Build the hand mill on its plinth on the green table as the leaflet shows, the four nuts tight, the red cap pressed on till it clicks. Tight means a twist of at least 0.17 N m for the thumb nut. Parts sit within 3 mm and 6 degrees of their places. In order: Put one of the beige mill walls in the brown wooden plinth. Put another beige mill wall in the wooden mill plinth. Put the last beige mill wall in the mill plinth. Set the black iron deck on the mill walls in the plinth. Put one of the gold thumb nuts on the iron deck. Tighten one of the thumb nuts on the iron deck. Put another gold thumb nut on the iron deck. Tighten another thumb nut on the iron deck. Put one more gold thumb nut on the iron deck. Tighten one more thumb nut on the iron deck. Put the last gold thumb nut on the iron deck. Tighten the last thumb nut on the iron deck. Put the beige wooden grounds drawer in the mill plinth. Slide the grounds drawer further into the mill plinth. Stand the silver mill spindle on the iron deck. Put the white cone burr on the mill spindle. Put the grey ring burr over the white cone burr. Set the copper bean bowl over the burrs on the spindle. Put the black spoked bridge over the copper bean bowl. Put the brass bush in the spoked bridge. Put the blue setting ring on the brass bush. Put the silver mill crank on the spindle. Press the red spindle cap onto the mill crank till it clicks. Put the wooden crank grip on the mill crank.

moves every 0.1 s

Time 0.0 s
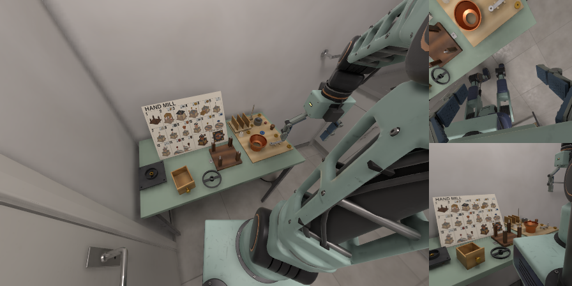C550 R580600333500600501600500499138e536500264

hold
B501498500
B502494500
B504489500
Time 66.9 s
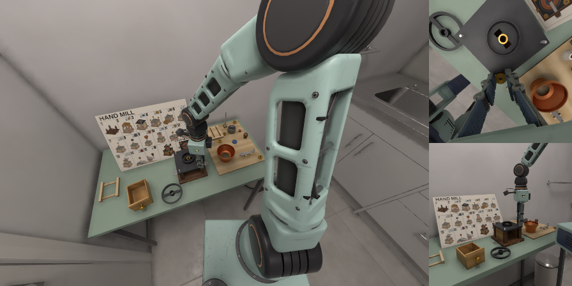C550 R484643337500600501523499597022e523508293

R502499501500555500500
R502499501500556500500
R502499501500556500500
R502499500500556500500
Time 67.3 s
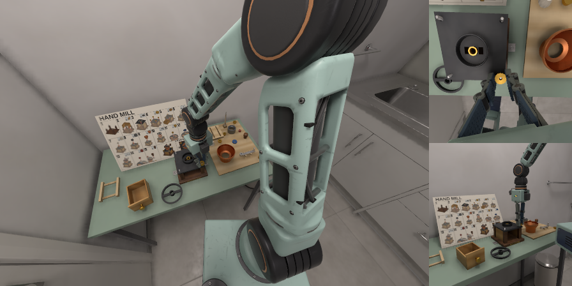C550 R484643337500600501582499557022e518508291

R502499500500555500500
R502499500500555500500
R502499500500556500500
R502499500501556500500
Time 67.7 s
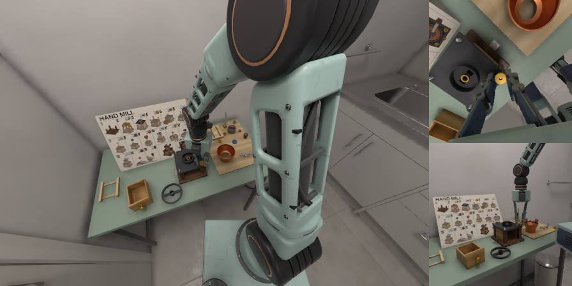C550 R484643337500600500595500467022e514507288

R501499499501556500500
R501499499501556501500
R501499499501555501500
R501499499501555500500
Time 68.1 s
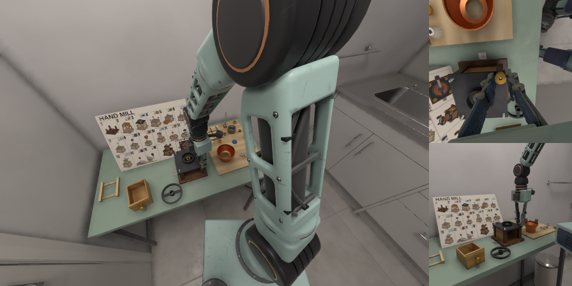C550 R484643337500600501540501408022e511507286

R501499499500556500500
R500499499500557500500e495500496
R500499499501556500500
R500499500501556500500
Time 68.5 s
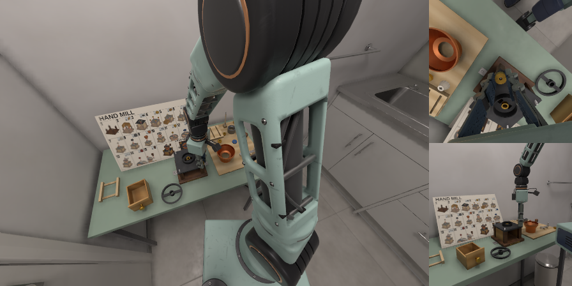C550 R484643337500600500468500405022e508507284

R500499500500549500500
R500499500500539500500
R500499500501525500500
R500499500501511500500
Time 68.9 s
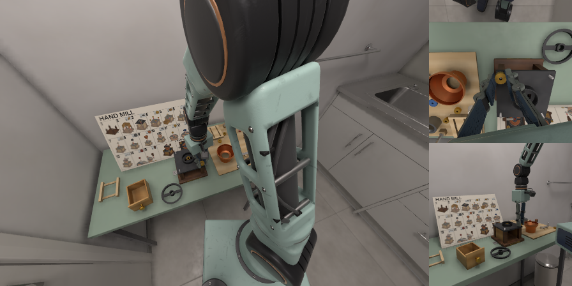C550 R484643337500600501415500447022e505508282

hold
hold
R500499500500500500514
hold
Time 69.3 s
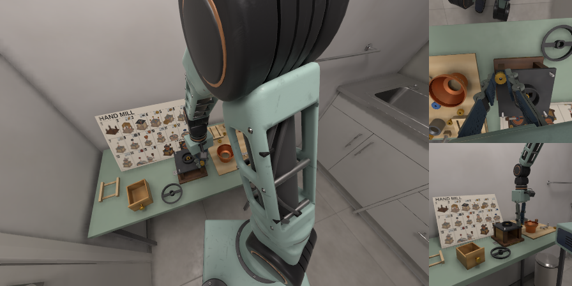C550 R484643337500600501414500449023e505508282

hold
hold
R500500500500498500500
R501500500500488500500
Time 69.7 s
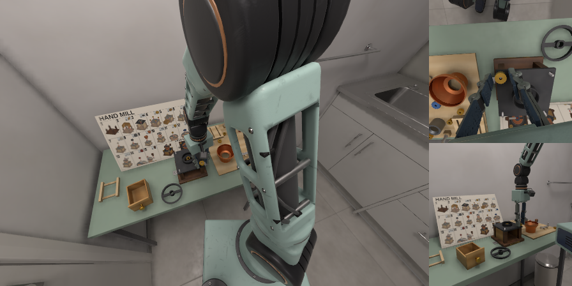C550 R484643337500600501414500448036e505507282

R501500500500477500500
R500500500500462500500
R500501501500450499500
R501500501500445499500
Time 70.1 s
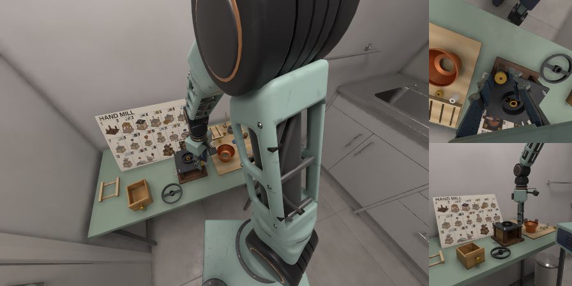C550 R484643337500600501443500418036e507507284

R501500500500444500500
R500500500500444500500
R500500501500444500500
R500500501499444500500
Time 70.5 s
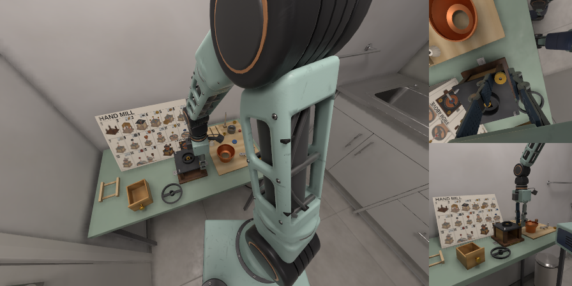C550 R485643337500600501534501406036e511507286

R500500501499445499500
R499500501500444499500
R499500500500444500500
R500500500500444500500
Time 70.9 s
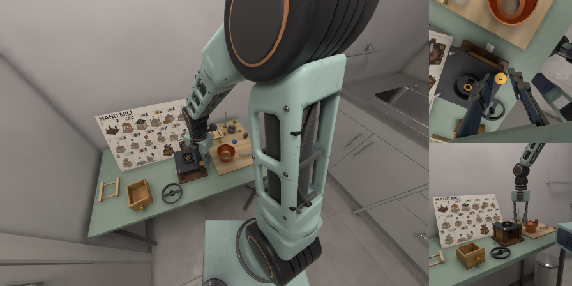C550 R484643337500600501592500462036e515507288

R500500500500444500500
R499500500499444500500
R499500500499444499500
R499500500500444499500
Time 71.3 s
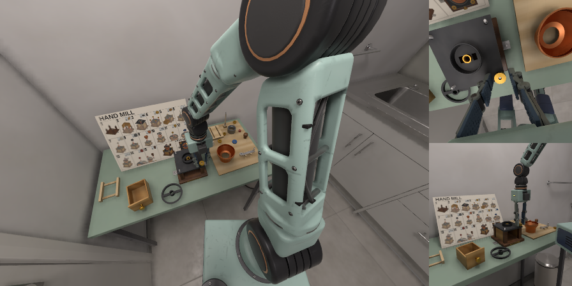C550 R484643337501600501590499544036e518508291

R499500500500445500500
R500500500500444500500
R500500500500444500500
R500501499500444500500
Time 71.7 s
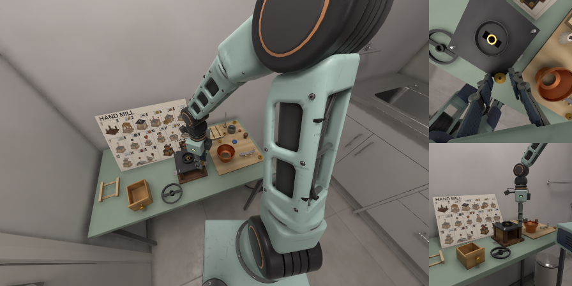C550 R484643337501600501528499596036e523508293

R500501499500445500500
R500500499500444499500
R500500499500444499500
R500500499499444500500
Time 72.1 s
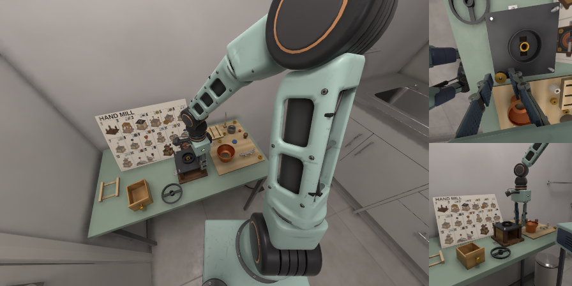C550 R484643337501600501447499585036e527509296

R501500500499444500500
R501500500500444500500
R500500499500444500500
R500500500500444500500e513505509
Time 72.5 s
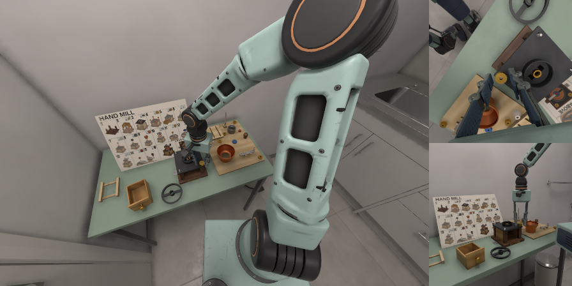C550 R484643336501600501401501517036e534511300

R501500500500446500500
R501500500500456500500
R501501500500468500500
R500501500500483500500
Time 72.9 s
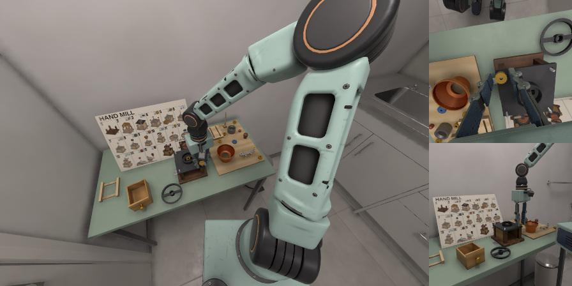C550 R485643337501600501412501453036e539514304

R500500499500495500464
hold
R500500500
hold
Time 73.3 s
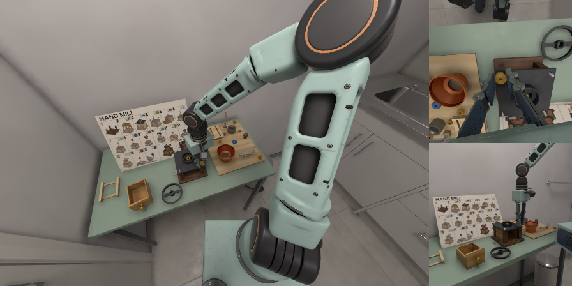C550 R485643336501600501414501448022e540514304

hold
hold
R500500501500502499500
R500500501500512500500
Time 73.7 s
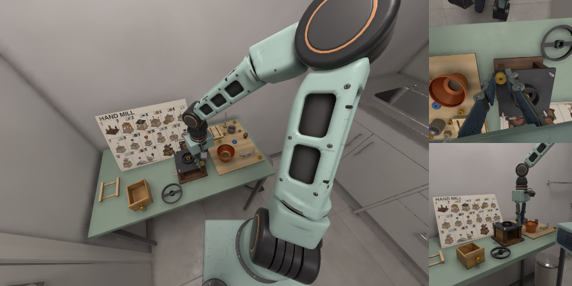C550 R485643336501600501414501450022e539514304

R500500500500524500500
R500500500500539500500
R500500501500551500500
R500500501500555500500
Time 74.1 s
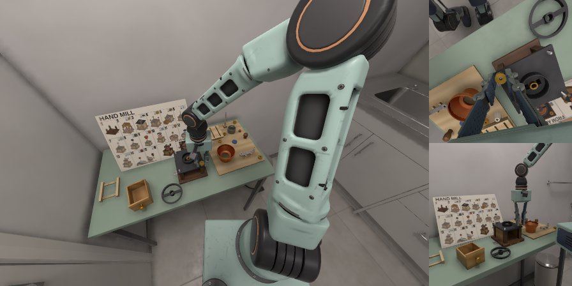C550 R484643336501600500400501501022e535512301

R500500501500556500500
R500500501500556500500
R500500501501556500500
R501500501501556500500
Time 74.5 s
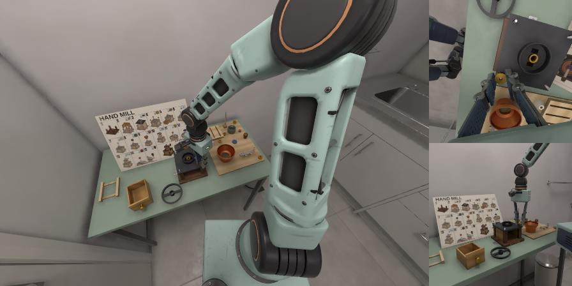C550 R484643337500600500434500575022e528509297

R501500501500556500500
R501500501500556500500
R502500501500557500500
R502500501500556500500
